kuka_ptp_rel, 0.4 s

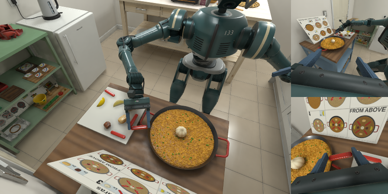R joints 71 49 -74 92 -117 37 18, 648 -185 86, 72 41 -56, 49 -87 -1, 74. L joints -21 49 63 128 128 -85 131, 296 321 234, 47 -82 -31, -88 -42 -22, 110. Torso joints 346. Base. Camera 939 -23 664, -60 -27 -76, -40 92 -1

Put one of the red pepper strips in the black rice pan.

R: PTP_REL {A1 0.19, A2 -8.61, A3 -2.87, A4 -2.73, A5 4.53, A6 -2.67, A7 -7.64}
R: GRIP(70.2)
L: PTP_REL {A1 0.02, A2 0.06, A3 0.02, A4 0.01, A5 0.03, A6 0.02, A7 0.06}
